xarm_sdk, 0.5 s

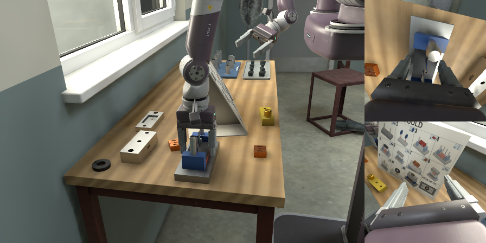R 349 -223 201, 68 59 -44, 73 -62 30, 94. L 435 349 47, 0 -1 -100, 100 1 0, 70. Base. Camera 261 1078 471, 26 -87 -41, -97 -26 -6
right.set_servo_cartesian([348.8, -223.1, 200.5, 146.0, -58.0, 79.4])
right.set_gripper_position(850)
left.set_servo_cartesian([434.7, 348.6, 46.7, -179.8, 0.3, 90.7])
left.set_gripper_position(631)
base.move(0.0, 0.0, 0.0)

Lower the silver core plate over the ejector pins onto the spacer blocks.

right.set_servo_cartesian([348.4, -222.9, 200.8, 146.0, -58.0, 79.4])
left.set_servo_cartesian([434.0, 348.4, 81.1, -179.8, 0.3, 90.7])
base.move(0.0, -0.1, 0.0)
